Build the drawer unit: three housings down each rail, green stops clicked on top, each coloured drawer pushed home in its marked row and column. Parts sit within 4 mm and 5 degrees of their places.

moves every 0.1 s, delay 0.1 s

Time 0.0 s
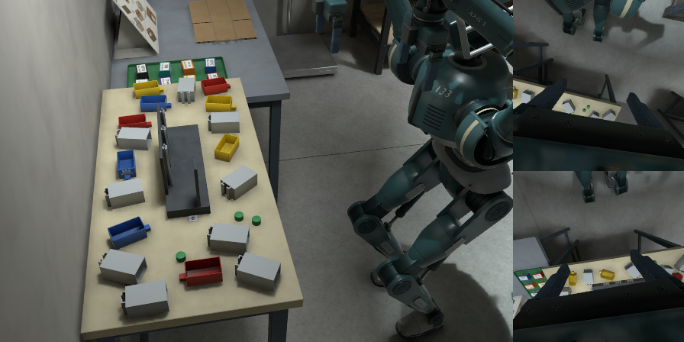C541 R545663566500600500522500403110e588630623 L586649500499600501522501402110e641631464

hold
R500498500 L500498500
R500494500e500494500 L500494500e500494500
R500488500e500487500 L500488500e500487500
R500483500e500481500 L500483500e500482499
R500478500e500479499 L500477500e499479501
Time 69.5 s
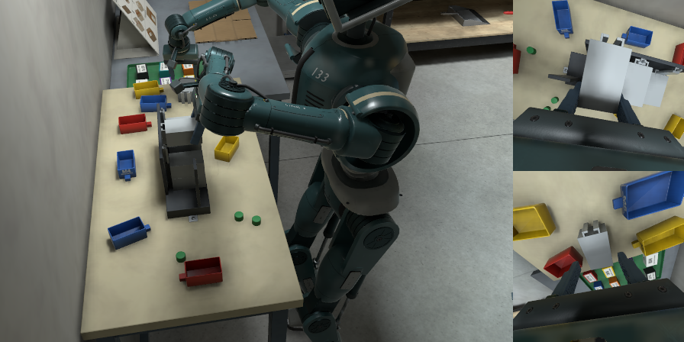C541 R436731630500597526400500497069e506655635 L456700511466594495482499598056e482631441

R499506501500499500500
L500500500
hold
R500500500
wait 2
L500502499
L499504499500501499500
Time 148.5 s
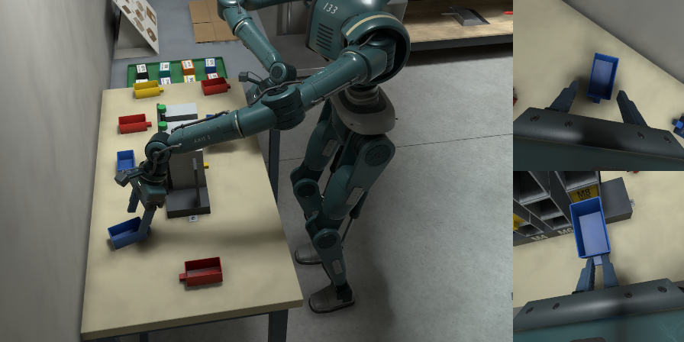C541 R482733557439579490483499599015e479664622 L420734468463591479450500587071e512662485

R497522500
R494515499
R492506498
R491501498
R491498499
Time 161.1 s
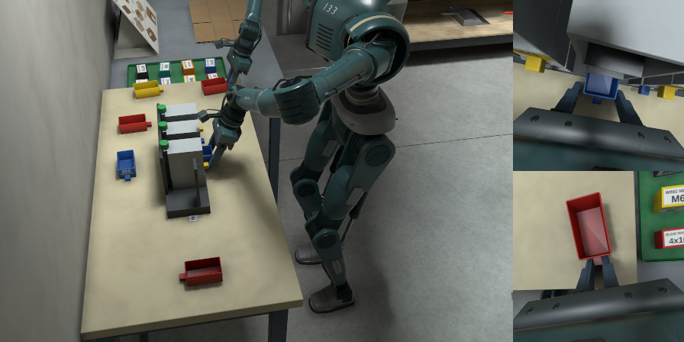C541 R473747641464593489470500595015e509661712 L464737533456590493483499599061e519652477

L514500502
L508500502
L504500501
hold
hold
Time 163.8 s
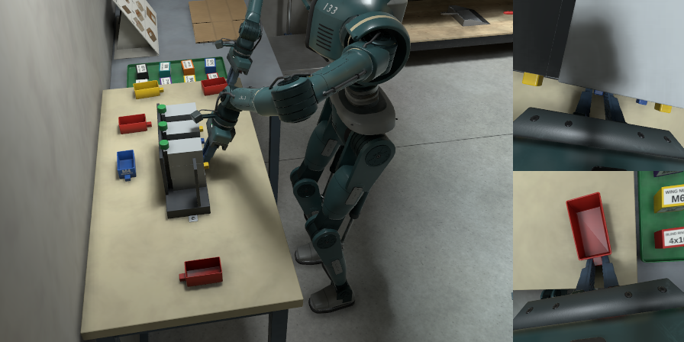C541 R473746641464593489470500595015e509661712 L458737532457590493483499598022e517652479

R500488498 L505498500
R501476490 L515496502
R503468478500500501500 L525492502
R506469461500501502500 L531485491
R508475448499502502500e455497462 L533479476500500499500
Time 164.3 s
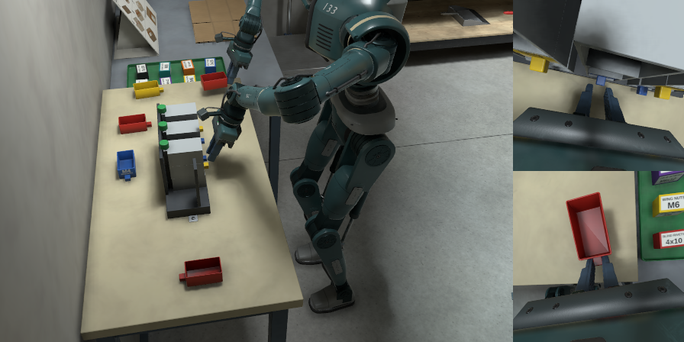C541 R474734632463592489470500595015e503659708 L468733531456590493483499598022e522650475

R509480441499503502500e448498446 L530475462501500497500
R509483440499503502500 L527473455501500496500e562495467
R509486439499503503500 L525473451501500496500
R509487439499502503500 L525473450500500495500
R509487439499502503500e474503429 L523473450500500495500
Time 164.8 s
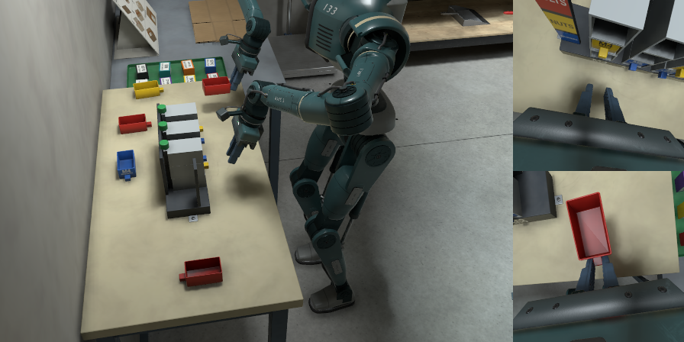C541 R478725600458590490475500597015e480660676 L482719507462592494483499598022e554648459

R509487439499503503500e482501427 L522473451501500495500
R509487439499503503500e489500430 L522473450501500495500
R509488440499502503500e496500435 L522474450500500495500
R507489445499502503500e502500441 L520477454500500495500
R505490451499502503500e506500448 L518479459500500495500
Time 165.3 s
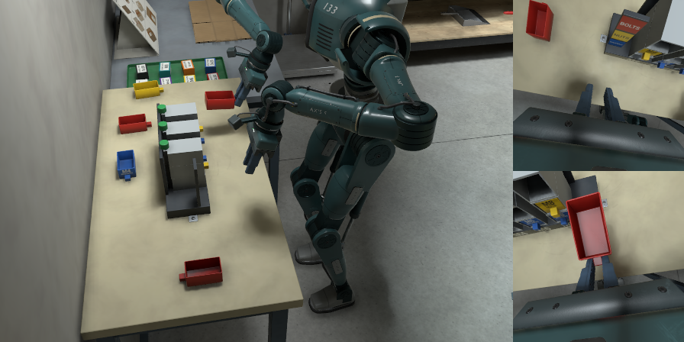C541 R482719569453588491480499598015e475660640 L494705481470595496483499599022e581655458

R501493462499502502500e506499463 L515484468500500496500
R498497474499502502500 L510489477500500497500
R496499487 L505495487
R496500496 L502500495499500498500
R497501500
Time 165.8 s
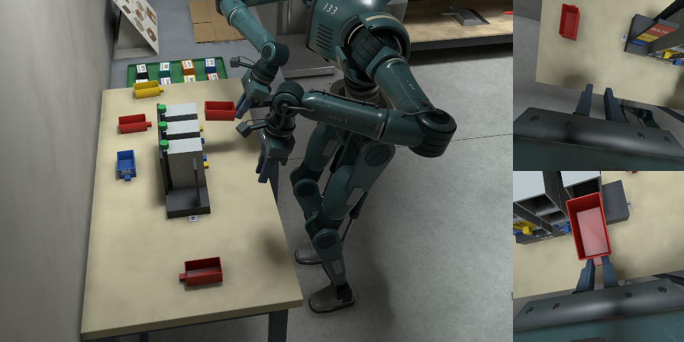C541 R482717556450586492483500599015e477660628 L499700470474596496483499599022e586658459

hold
hold
hold
R498502501
R495503501
R492503500
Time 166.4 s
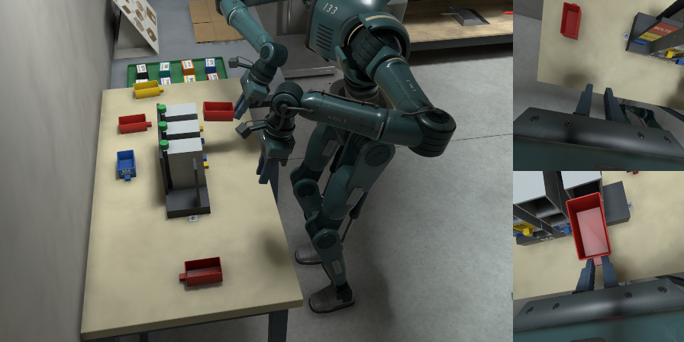C541 R480718557450586492483500599015e477660629 L499700470475597495483500599022e586658458

R491501499
R491500498
R492499498
R495500499
R497501499
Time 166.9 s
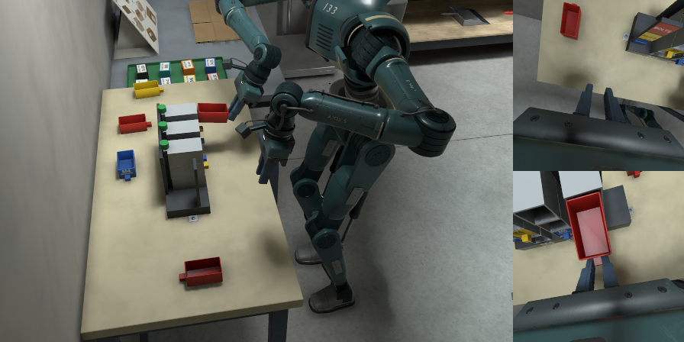C541 R476718556450586492483500599015e476660630 L499700470475597495483500599022e586658458

R498502500501500498500
R499502500501500497500
R499500500500500497500
R498499499500500497500
R496498499501500497500
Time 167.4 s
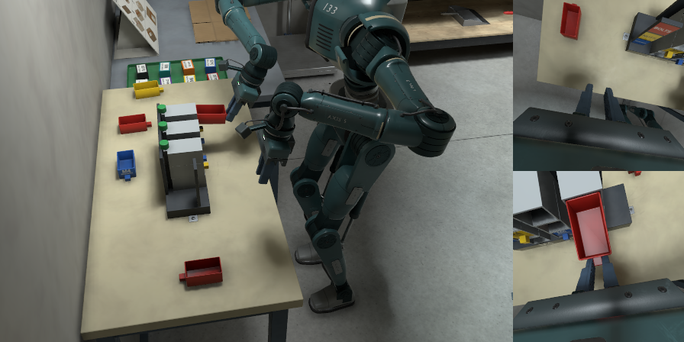C541 R475719556454588492483500599015e476660630 L499700470475597495483500599022e586658458

R495497499501500497500
R496498500
hold
R500500500
hold
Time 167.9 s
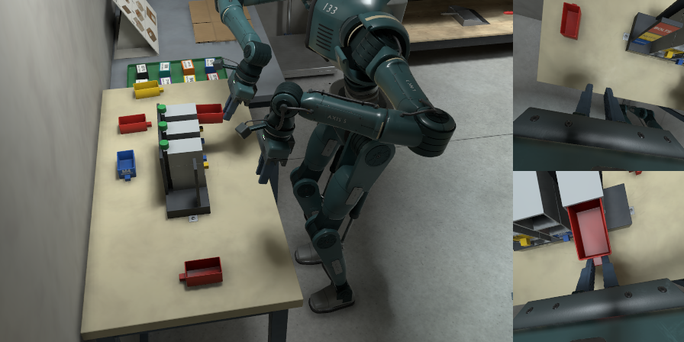C541 R474718556456590493483499599015e476660631 L499700471475597495483500599022e586658458

hold
R496498499500500498500
R492496498500500496500
R484495497501500496500
R477496496501500496500
R472498495
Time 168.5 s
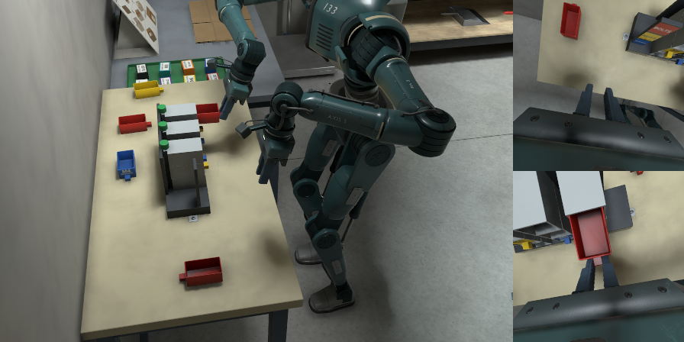C541 R469716555461592494483499599015e476659631 L499700471475597495483500599022e586658458

R471499495
R476500496
R481500497
R487500498
R493500499500500500516
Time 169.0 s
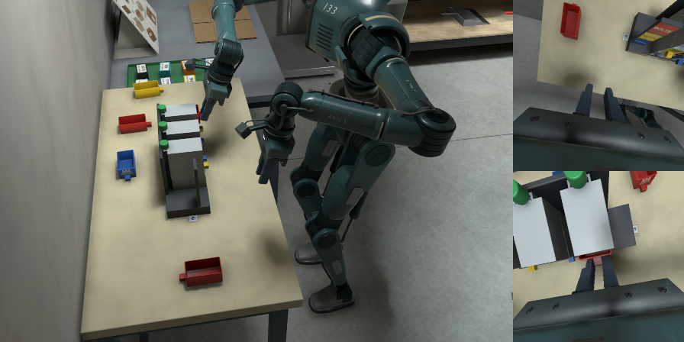C541 R456716553463593494483500599015e476659631 L499700470475597495483500599022e586658458

R497500499
hold
hold
hold
hold
R501499500 L500498500
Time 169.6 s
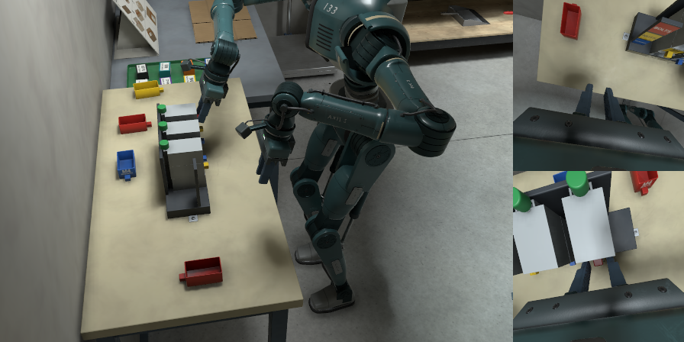C541 R455716552463593494483499599030e476659630 L499700471475597495483500599022e586658458

R504498501 L499494500501499500500
R514496503 L495488504502496500500
R524492507 L491485509503491500516
R529486521 L486487516507479500500
R524482535 L481492521512467500500
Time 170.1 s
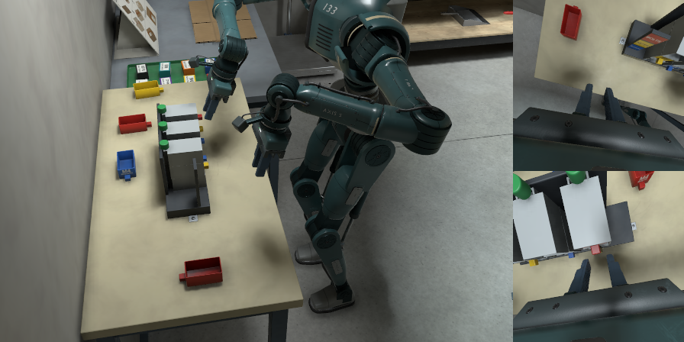C541 R465711558462592494483500599031e475658634 L494694475476597498462492592036e580655458

R516480547500500498500 L477496524515458499500
R510480554501500497500 L477497525517453499500
R507479558501501497500e502486555 L477497525517451498500e473484501
R506480558501500497500e506486557 L477498525517451496500e473484502
R505480558501500497500 L477499524517451495500e472484504
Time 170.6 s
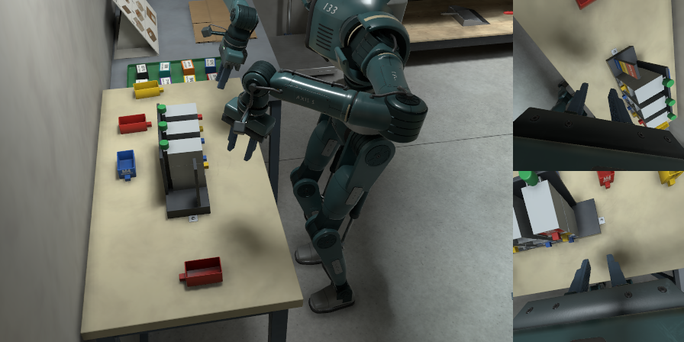C541 R470701587466594494483500598031e475651661 L482693489478597509406476526038e566646458

R505482558501500496500 L477499524516452494500
R505483559501500496500 L477498524516451493500
R504487559501500497500 L478500525516451492500
R504494554501500497500 L478500525516452491500e474489508
R504502547501500497500 L477500524515452490500e473487510
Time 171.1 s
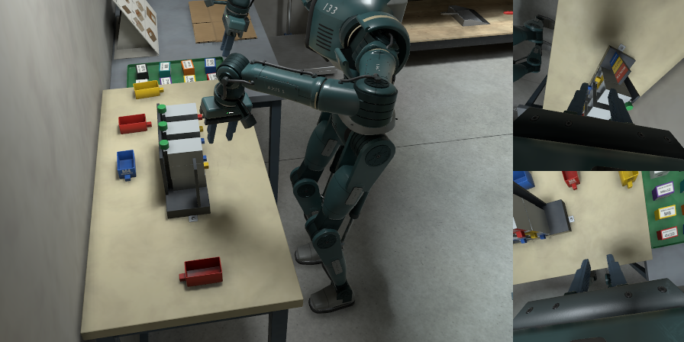C541 R473694617471596495483500598031e488650692 L470692502481596520422497438038e551640461

R503511532501500497500 L477499524515452488500e473489511
R502517518 L477500524515452487500e473492512
R500514507 L477500523514453487500e474492513
R500507502501500499500 L478500524514452486500e475492514
R500502500 L478499525514452484500e475493515
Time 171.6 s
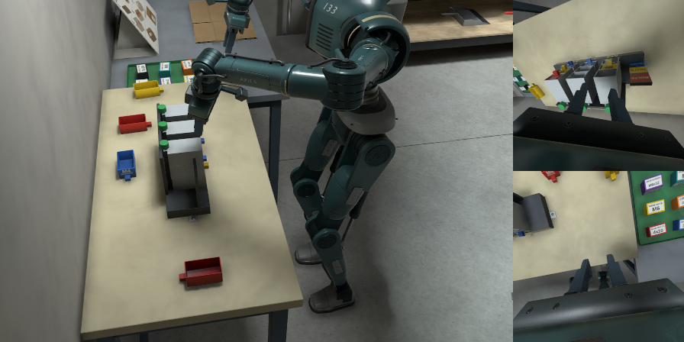C541 R474700624474596496483500598031e495653701 L459692514483594529491528404038e537634468

L477499524514454483500e476494516
L477500524513454482500e475495518
L478500524512454482500e476495519
L477499525512454481500e476496520
R500500500 L477499524512455480500e477497521
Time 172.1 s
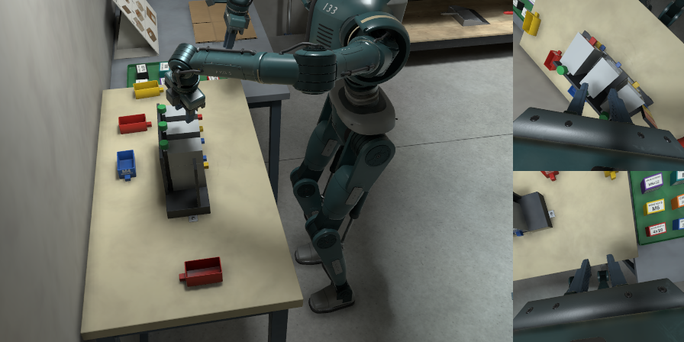C541 R474700624474597496483499598031e495653700 L447691528487591539574535443038e523632478

L478501524512456479500e477503520
L478501524512456478500e477507520
L479500522510463480500e481507519
L481501520508470484500e482510517
L487503515504481490500e488511511
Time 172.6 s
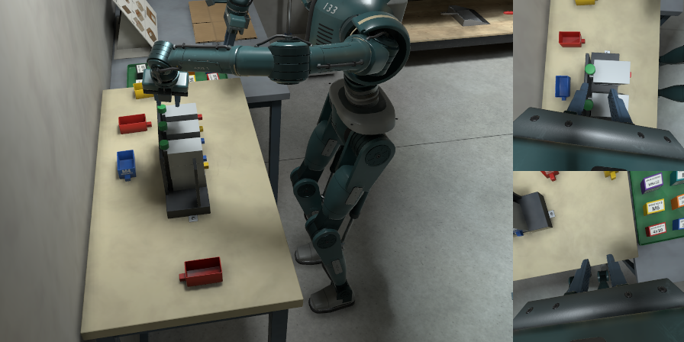C541 R474700624474597496483500598031e495653700 L435692541490587548599503516038e511635489

L492505509502490495500e493507507
L496504503501496498500
hold
L500501500
hold
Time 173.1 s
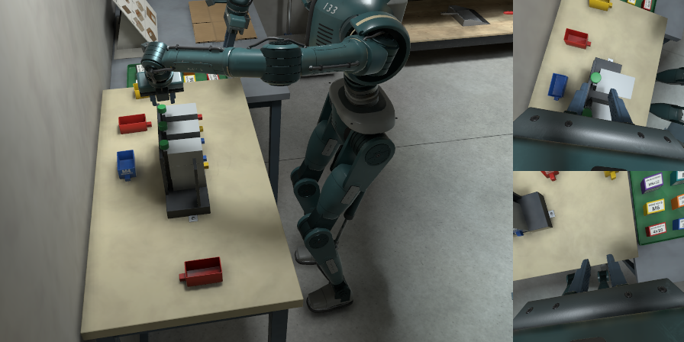C541 R474700624474597496483500598031e495653700 L433693542490587549598500521038e509637491

hold
B503502500
B513508500
B526516500
B538522500
B546527500
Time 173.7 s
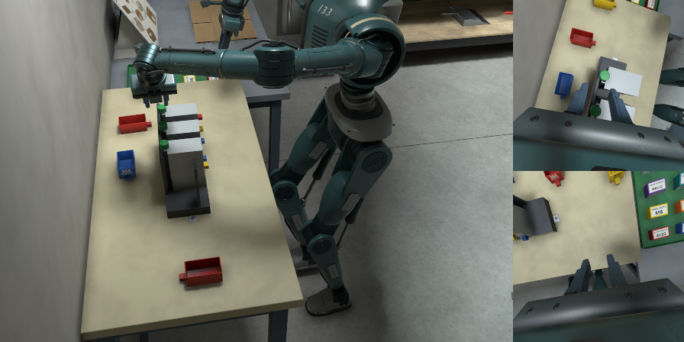C541 R463700615474596496483500598031e486653693 L422693533489587549598500521038e501637484

B549529501
B547528501
B540523500
B530517500
B516509500
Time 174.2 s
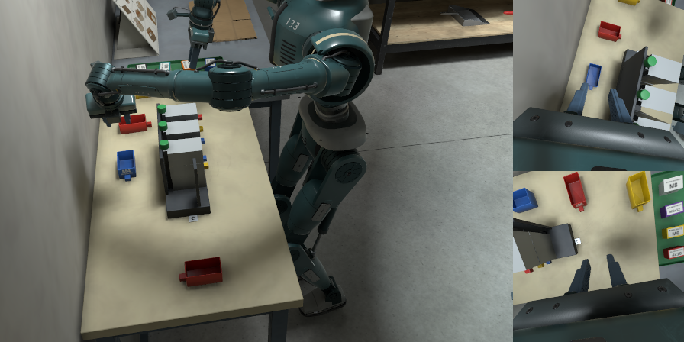C541 R444700599475597496483499598031e466653676 L404694517490587549598499521038e481637467

hold
hold
hold
hold
hold
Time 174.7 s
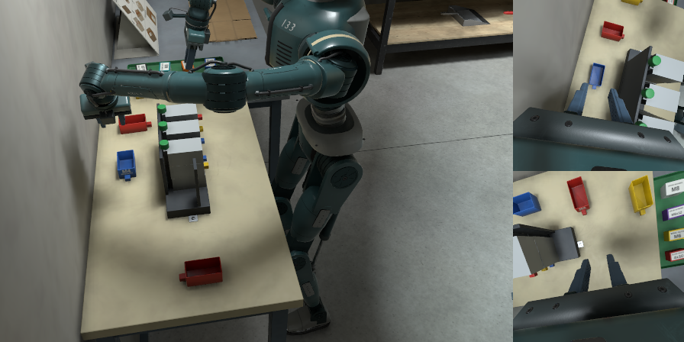C541 R444700599474597496483500598031e465653675 L404693517490587549598500521038e480637466

hold
hold
hold
hold
L500496500
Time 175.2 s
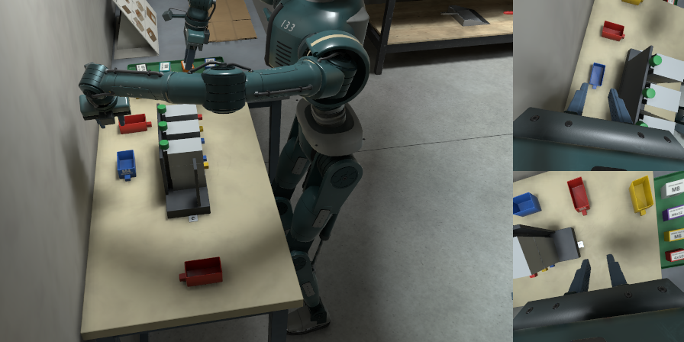C541 R444700599474597496483500598031e465653675 L404693517490587549598500521038e480637466

L500494500
L500505500
L501522500
L502539500
L502549499
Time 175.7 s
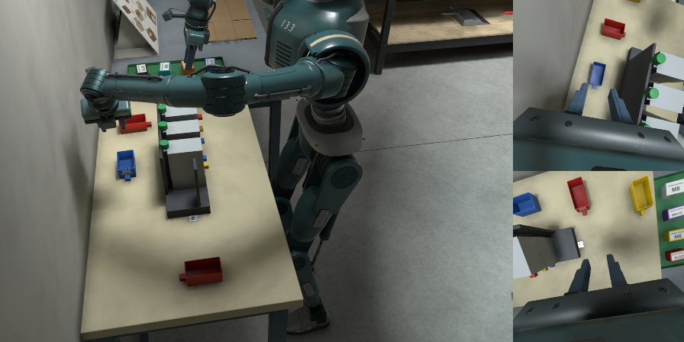C541 R444700599474597496483500598031e465653675 L404701517490587549598500521038e479641465

L502553500e495524501
L502553500e495523503
L502549500e495524504
Re500500500 L502544499e496524504
L501534499
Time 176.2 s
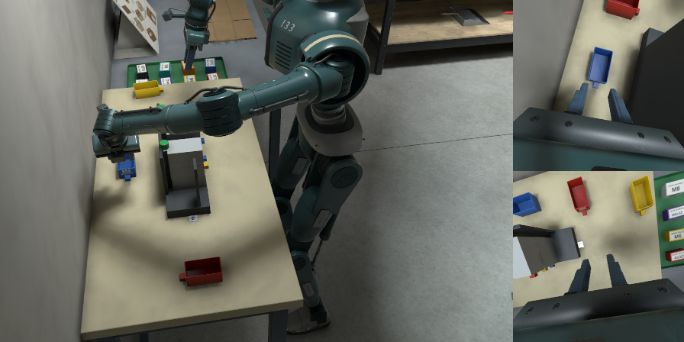C541 R444700599474597496483500598031e465653675 L405728517490587549598499522038e477654467

L500523500500501501500
L500513500
L500507500
L500502500
hold
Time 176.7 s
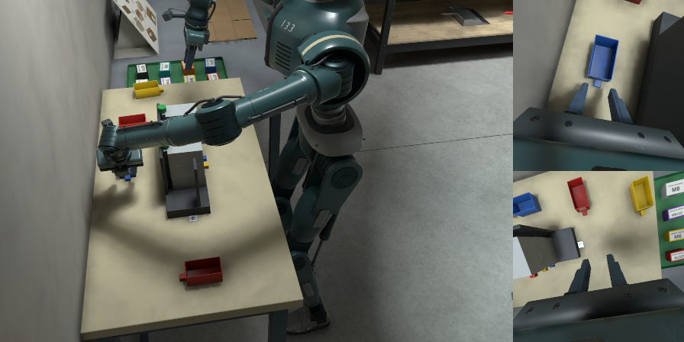C541 R444700599474597496483500598031e465653675 L405735517489587549598500521038e476658468

hold
hold
L500504501
L499508502500499500500
L499513502
L499516502
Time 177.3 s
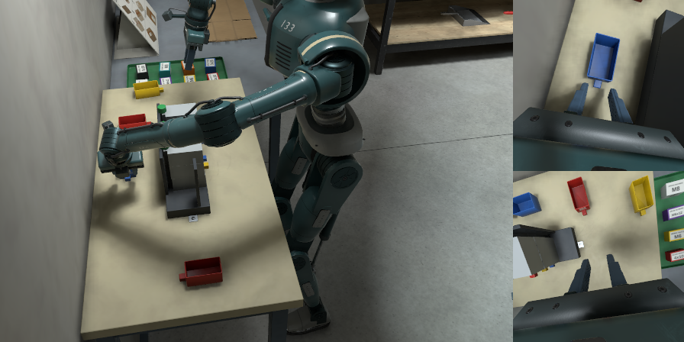C541 R444700599474597496483500598031e465653675 L404738517489587549598500522038e476660469

L499516504
L499515505
L499511505
L499507504
L499503502
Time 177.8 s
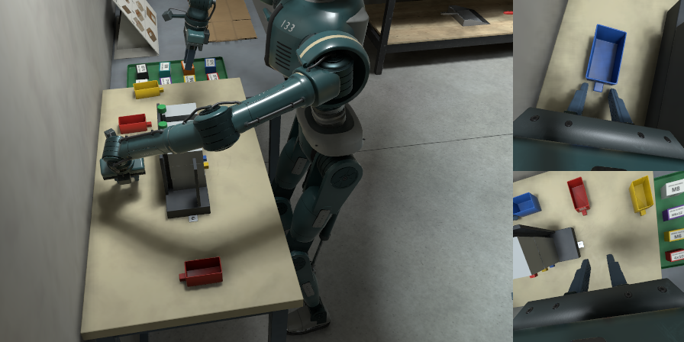C541 R444700599474597496483500598031e465653675 L404745519489587549598500522038e475665472

hold
hold
L500500500500500500469
hold
hold
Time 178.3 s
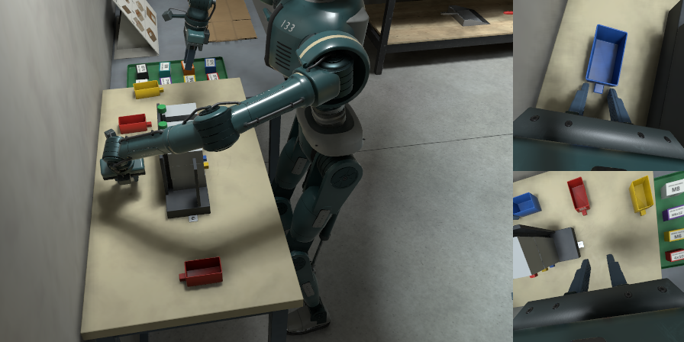C541 R444700599474597496483500598031e465653675 L404745519489587549598500522026e475666472

hold
hold
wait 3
R500495500 L500498500
R500488502500500500507 L500494500
R497475509 L500485500499503502500
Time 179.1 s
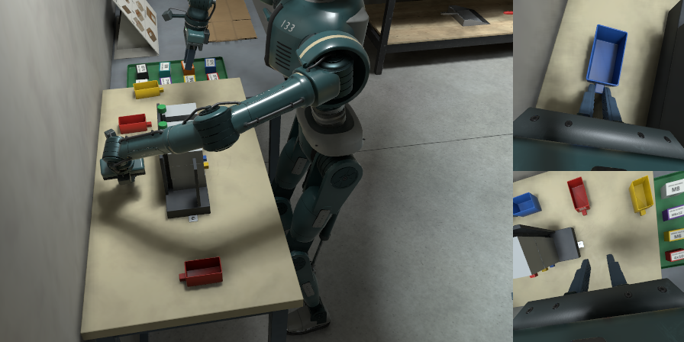C541 R444698599474597496482500598031e465652675 L404744520489587549598500522015e475665471

R494465518 L499477500498508505500e501483495
R492462527 L496472502495519513500e502477495
R491467532 L493471504491529520500
R492477529 L490471506488537524500
R494486521 L488471508487541526500
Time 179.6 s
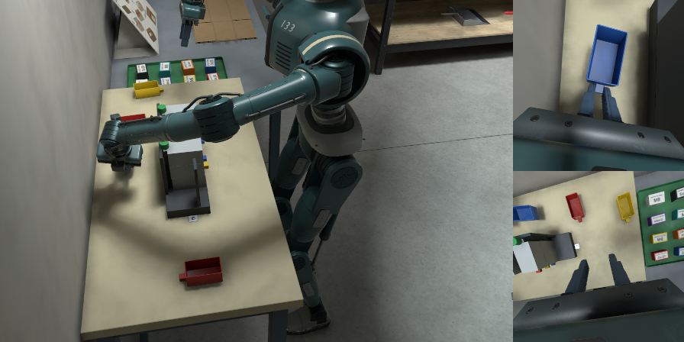C541 R440681612474597496483500598038e475647684 L401730521483589543594528480015e475655469

R497496511 L487474510485542525500
R498501503 L486474511483543525500e496485508
R499503500 L490473512482543523500e496483508
L496473513481544522500e499481505
L504475514480544521500e502480501
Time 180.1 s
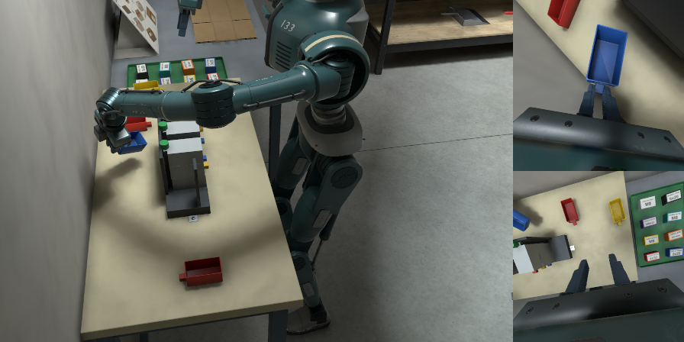C541 R439680615474597496483500598038e477648685 L396715527472590532531540414015e474647472

L510477514480544520500e505478498
L515479513478543519500
L519481513477544518500
L522483513476544516500
L523484512475543515500e506477502
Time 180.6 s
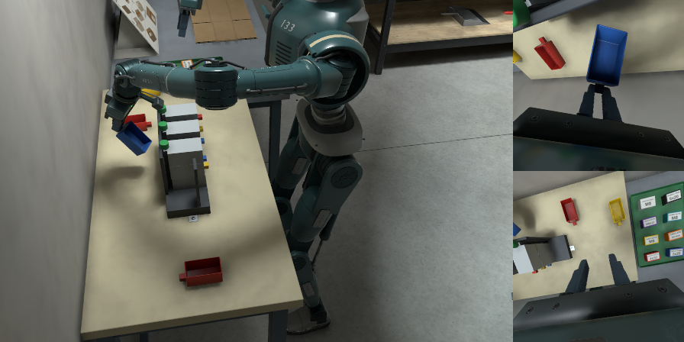C541 R439680615474597496483500598038e477648685 L405705534461590521448498415015e477636471

L524485511473543514500e506474505
L525486511472543513500e506475506
L525487510471542511500e505477508
L525487510470542510500e505476511
L525488510470541508500e506476513
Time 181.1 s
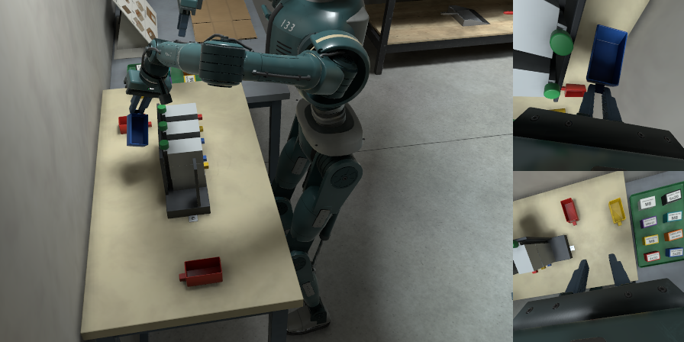C541 R439680615474597496483500598038e477647685 L417698539452587510413455480015e480622475

L526489510469542507500e506475516
L526489510468541506500e506474519
L527490510467541506500e506475524
L527492511466539504500
L526494511467537503500
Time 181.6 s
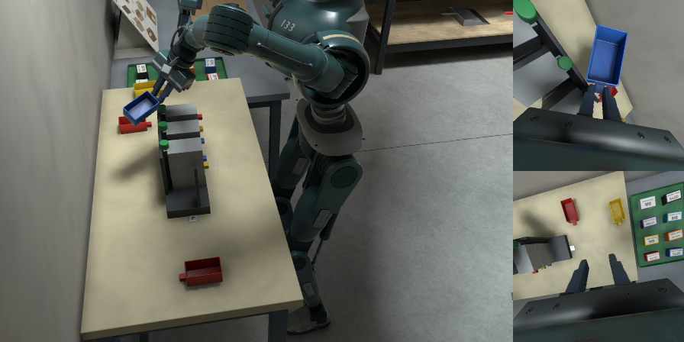C541 R439680615474597496483500598038e477648685 L431692545444583498440460569015e484609485

L524498510470533501500
L521503508475526500500
L514508505484517500500
L506510502493508500500
R500500500 L501508500497503500500
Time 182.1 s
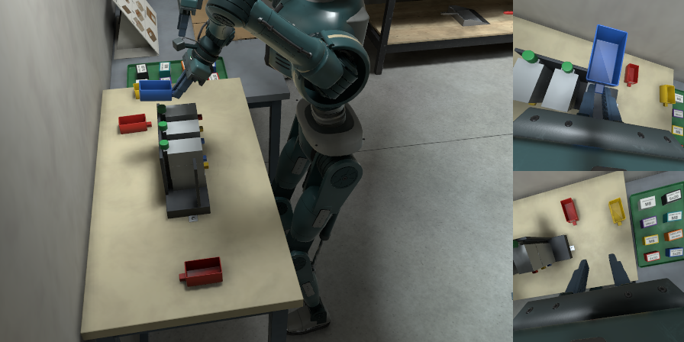C541 R439680615474597496483500598038e477648685 L442694549439579490482498598015e484604496

L500504500
hold
hold
hold
B498501500
B493506500
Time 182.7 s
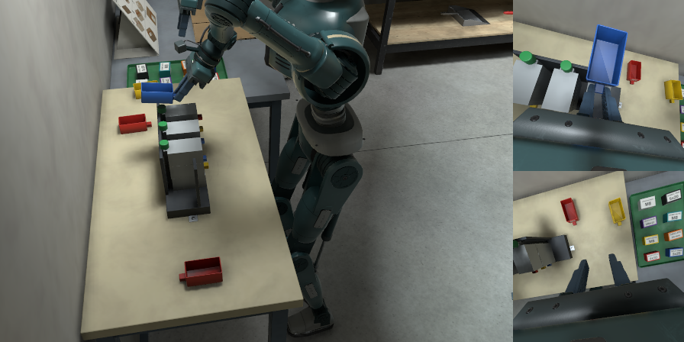C541 R439680615474597496483500598038e477648685 L442695549439579490483500599015e484605497

B487512500
B480519500
B473525500
B468529500
B464532500
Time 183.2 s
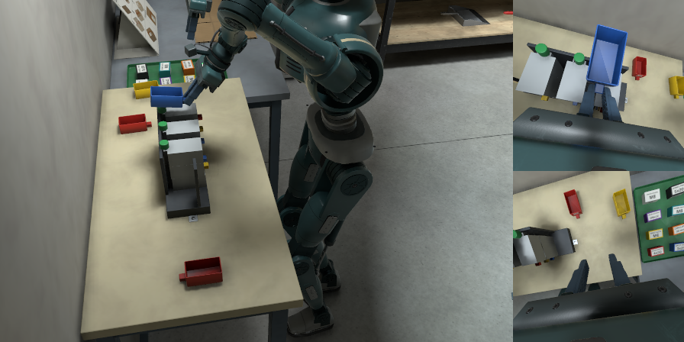C541 R450680608475597496483500598038e490648677 L453695542439579490483500598015e497605488

B463534500
B462535500
B463535500
B464533500
B467530500
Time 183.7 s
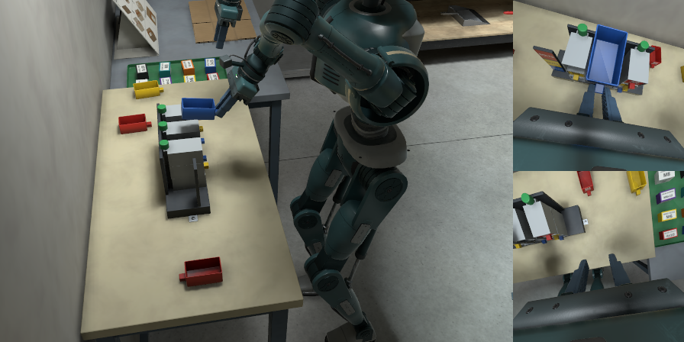C541 R476680591474597496483500598038e513648662 L478695525439579490483499598015e520605474

B471526500
B477521500
B484515500
B491508500
hold
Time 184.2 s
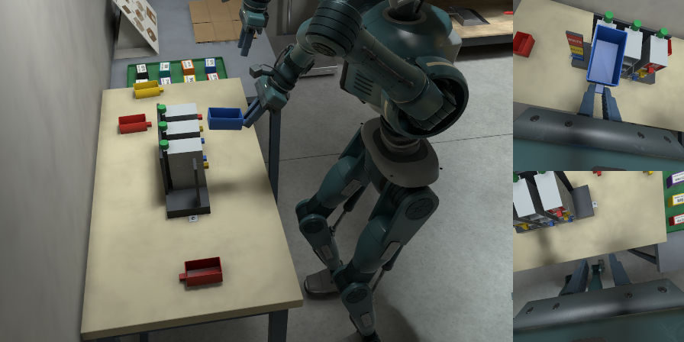C541 R488680583474597496483499598038e526648654 L491695517439578490483499598015e533605465

L499501501
hold
hold
hold
hold
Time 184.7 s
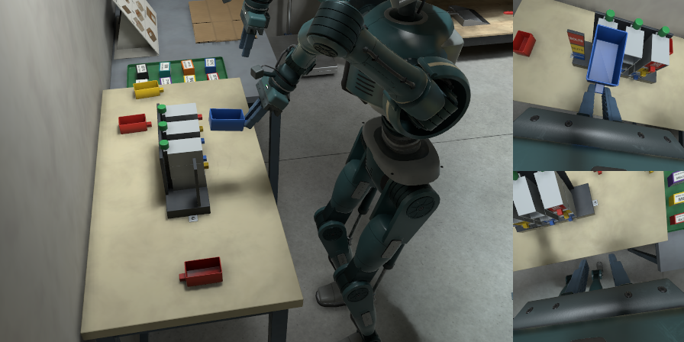C541 R488680584474597496483500598038e526648654 L490695518439579490483499598015e532605466

hold
R500495500 L500493500
R497492500 L500492500
R483498500 L502514500
R466510501500500501500 L504542499
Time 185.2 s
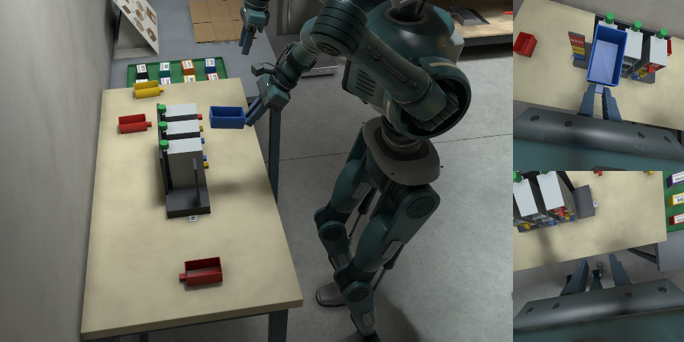C541 R484679584474597496483500598038e525647653 L491698517439579490483499598015e532605466

R452524501499499503500 L504560499
R447534501499499505500 L503562499
R447538501499499506500 L500550499e479535516
R447538501499499506500 L497535499e487525511
R447539501499499507500 L496520499
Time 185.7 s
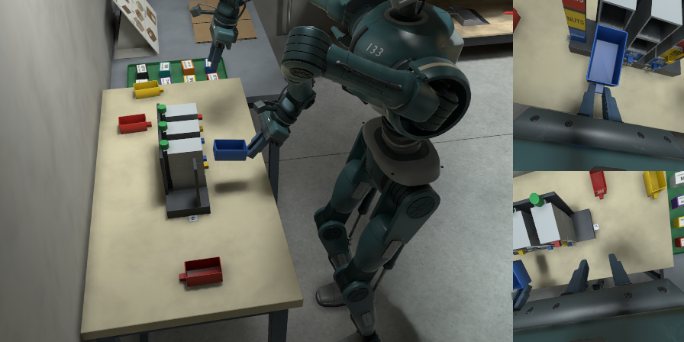C541 R456697584467594494481500598038e519654649 L491724517439579490482499598015e520623474

R448539501499499507500e486512486 L495507499
R447540501498499507500e486512485 L497501499
R448540501498499507500
R448540501499498507500
R449540500499498507500
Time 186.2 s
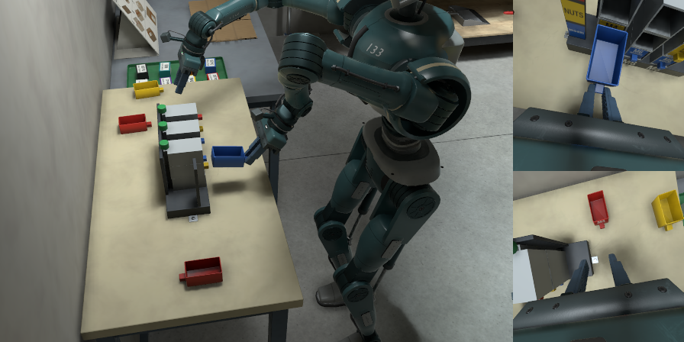C541 R431716585458590491479500598038e510662639 L490725516439579490482499598015e519625474

R454538500498499506500
R460534501499500505500
R472528501499500504500
R483523500
R492515500
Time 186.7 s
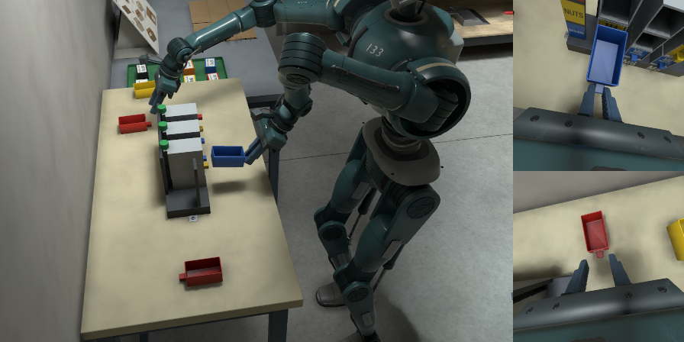C541 R413733586452587489478500597038e504671627 L490725516439579490482499598015e519624474

R497507499
hold
hold
hold
L499511501500501499500
L499522501500501498500e491523496
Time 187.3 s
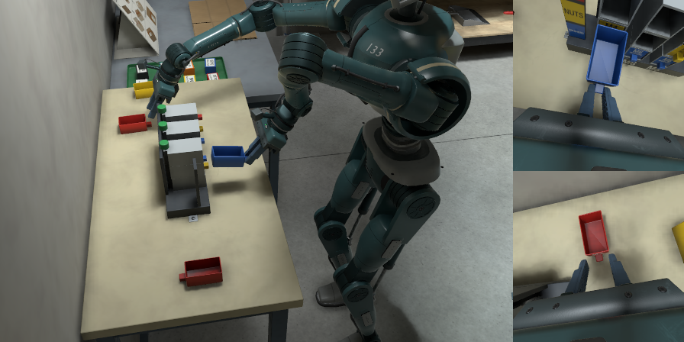C541 R412735585451587489478500597038e504672626 L490727517439579490483499599015e519626475

L499528501e488537489
L498528500e490541485
L496523499e494533487
L494514499e497521490
L492505499e499511491
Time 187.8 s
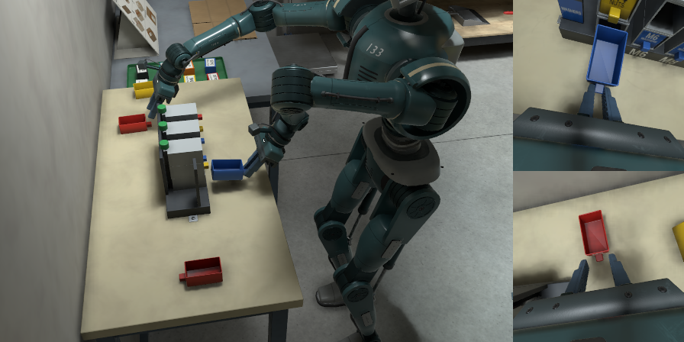C541 R412735585451587489478500598038e504672626 L488739516440580490483500599015e514643469

L491501498e500507491
L491499498e501505489
L493499499e501506490
L495500500e501507491
L496501499500500500500e500506495
